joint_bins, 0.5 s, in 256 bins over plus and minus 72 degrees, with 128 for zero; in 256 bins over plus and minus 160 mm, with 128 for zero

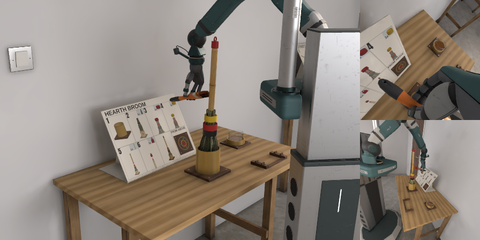R joints -55 35 102 43 104, 338 440 310, -39 46 -80, 52 -61 -60, 11, tips 15 31 125, 21 57 125, 5 58 124. Torso joints 739. Base. Camera -1280 629 719, 95 -9 -30, -10 -100 0

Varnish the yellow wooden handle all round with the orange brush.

128 136 127 121 128 0 128 128 128 128 128 128 128 128 128 128 128 128 128
